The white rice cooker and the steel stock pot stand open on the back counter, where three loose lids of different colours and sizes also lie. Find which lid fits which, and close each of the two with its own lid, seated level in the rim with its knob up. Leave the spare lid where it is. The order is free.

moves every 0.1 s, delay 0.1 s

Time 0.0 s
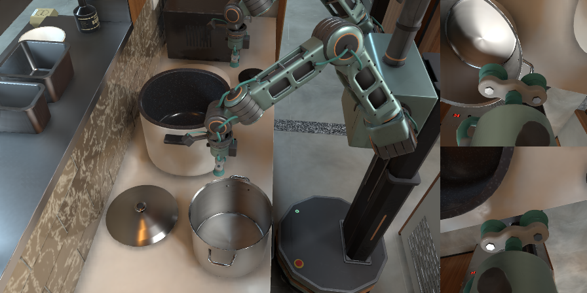C548 R513696531500600500510500600040e574626568 L501711425500600500510500599040e569621445

hold
R499504506
R498510514500499500500
R496517526
R494524536500498500500
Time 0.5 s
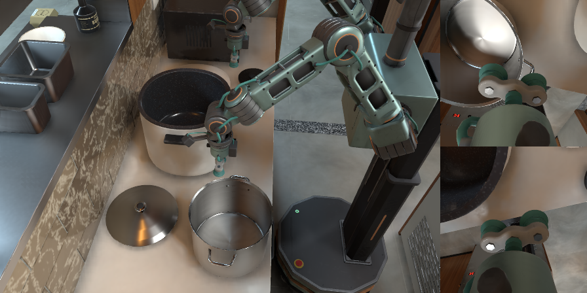C548 R512700537500600500509500600040e573628572 L501711425500600500510500599040e569621445

R493528541
R494528542500498500500
R494528542500498500500
R494529542500498500500
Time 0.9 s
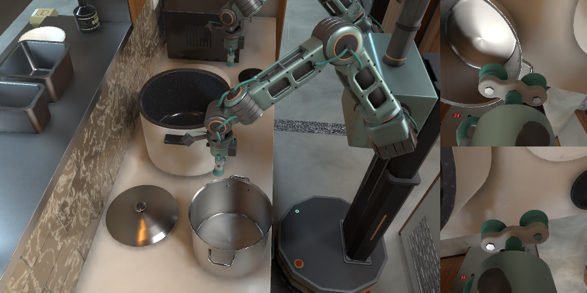C548 R509712555501600500506500600040e572633584 L501711425500600500510500599040e569621445

R493529542500498501500
R493528542500498501500
R493528542501498500500e496518521
R494528541501498500500
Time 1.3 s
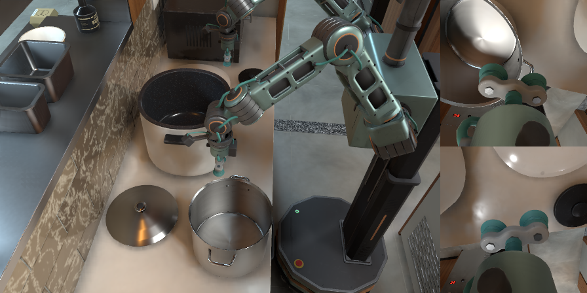C548 R506725573500600500503500600040e570640593 L501711425500600500510500599040e569621445

R494529541
R493528542500498501500
R494527541
R494526539500498500500
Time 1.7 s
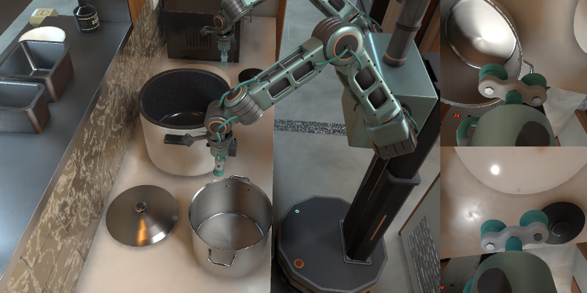C548 R503739593500600500500500600040e568648600 L501711425500600500510500599040e569621445

R495522532
R496518525501499500500
R498510515
hold
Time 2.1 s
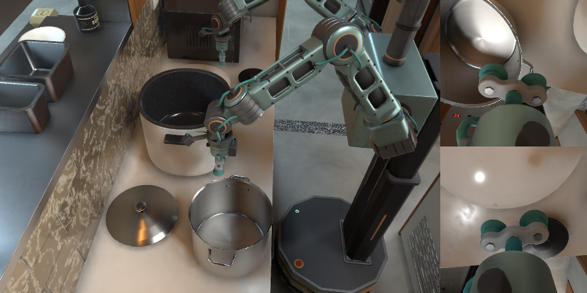C548 R502745602501600500498500600040e567654603 L501711425500600500510500599040e569621445

R500500500500500501500
hold
hold
R497506500500500501500
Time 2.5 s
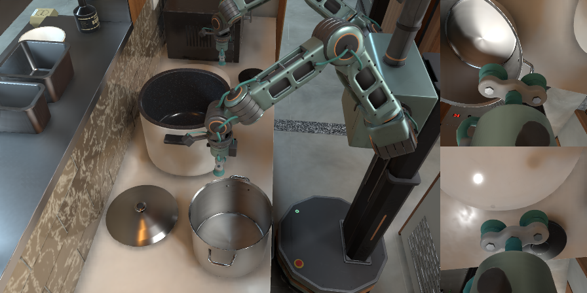C548 R502745602500600500498500600040e567654603 L501711425500600500510500599040e569621445

R492516500500500503460
R486529499500500505500
R481540499500500507500
R482544500500500507500 L500500500
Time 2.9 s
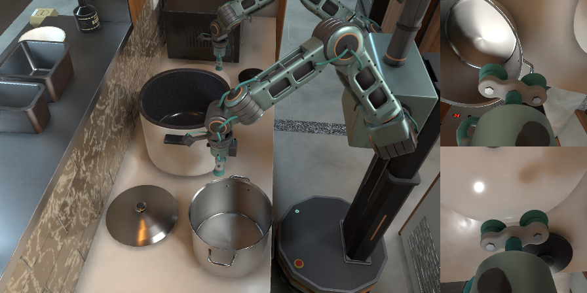C548 R496757602494600500498500600000e563662603 L501711425500600500510500599040e569621445

R487540500500500507500
R493533499500500506500
R498524500
R500516500
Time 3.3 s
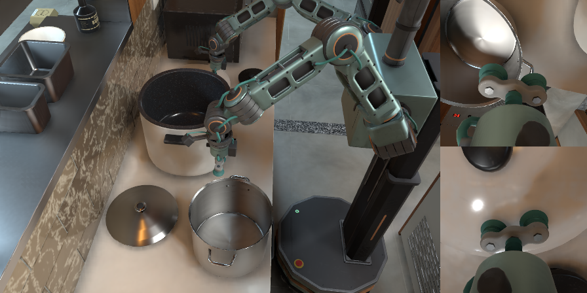C548 R493772602487599500498500600000e560671604 L501711425500600500510500599040e569621445

R500511500
R500507499
R500504500
hold
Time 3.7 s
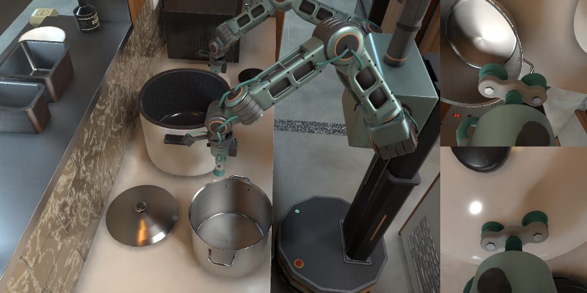C548 R493774602486599500498500600000e559673604 L501711425500600500510500599040e569621445

hold
R500495500e503500505
R500485500e505492505
R500465500
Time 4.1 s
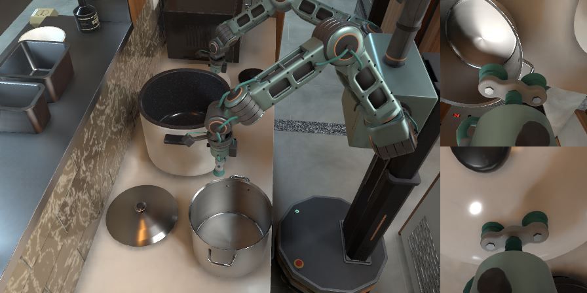C548 R492770602488599500498500600000e560672605 L501711425500600500510500599040e569621445

R501448499
R501440499
R501441500500499501500
R500444501
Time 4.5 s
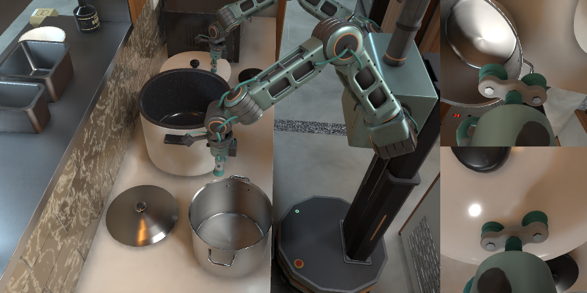C548 R493746602488599500497500600000e565658604 L501711425500600500510500599040e569621445

R499444501
R499443501
R500443500500500502500
R500442499
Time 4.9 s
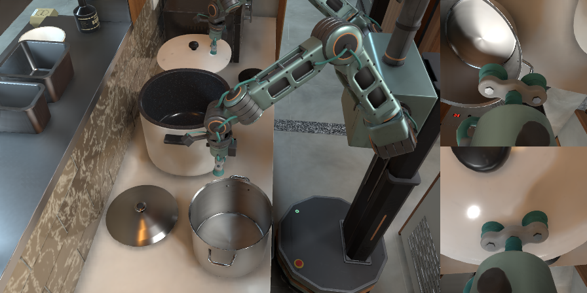C548 R493726602488599499497500600000e570645600 L501711425500600500510500599040e569621445

R500443498e510479488
R500447489
R499454477500499501500
R499470462
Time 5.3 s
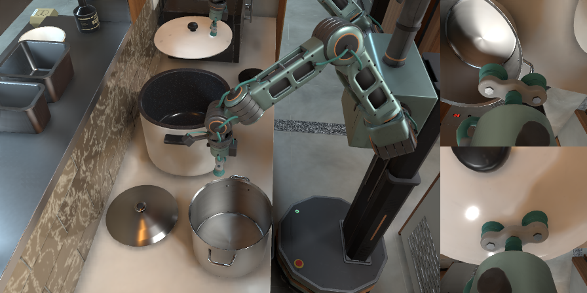C548 R492703595487599499496500600000e573637593 L501711425500600500510500599040e569621445

R499486450
R499495445
R498498446
R499499446
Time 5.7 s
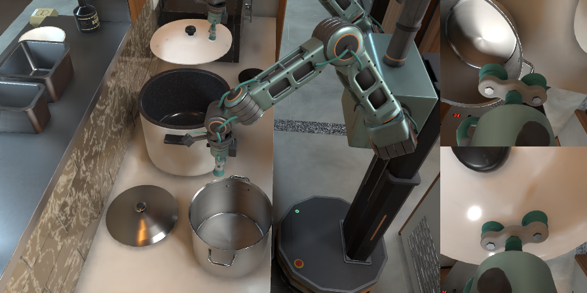C548 R492701574488599500496500600000e571633583 L501711425500600500510500599040e569621445

R499499447500499501500
R499498446
R499498445499499502500
R499498445499499502500
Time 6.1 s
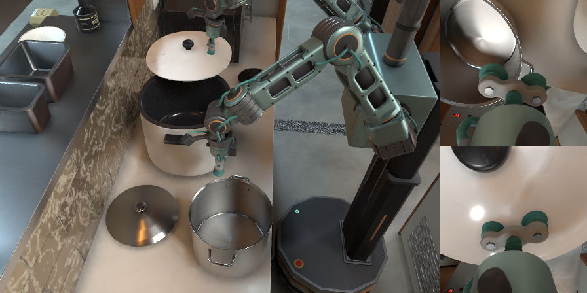C548 R491701548487599500495500600000e568633571 L501711425500600500510500599040e569621445

R499498447e492504472
R499499446
R499499446
R500499452500499501500
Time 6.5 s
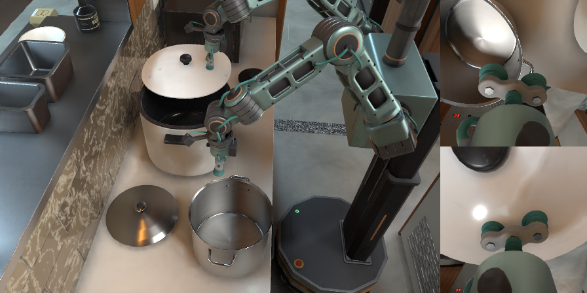C548 R491701527488599500495500600000e565635556 L501711425500600500510500599040e569621445

R500498460
R500498470
R500498479
R500498490
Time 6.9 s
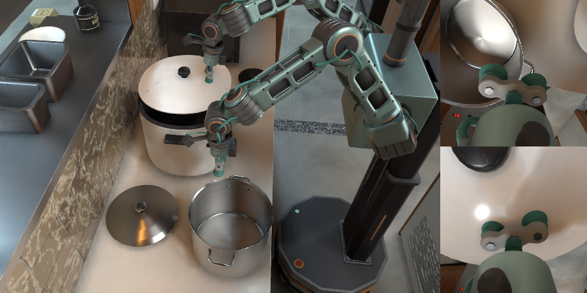C548 R491701513488599500494500600000e564638545 L501711425500600500510500599040e569621445

hold
hold
R500498500500500502500
R500498500
